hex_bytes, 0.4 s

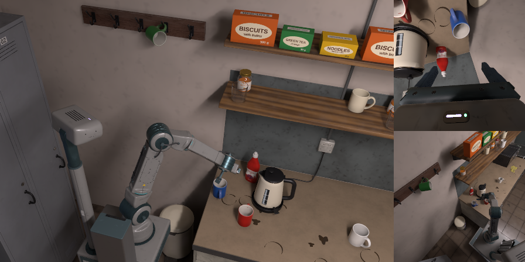R 198 1282 1319, 13 76 64, -92 -15 36, 108. Camera 1577, 2 62 78, 100 -3 0

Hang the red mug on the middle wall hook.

B364408C798F9E6912052
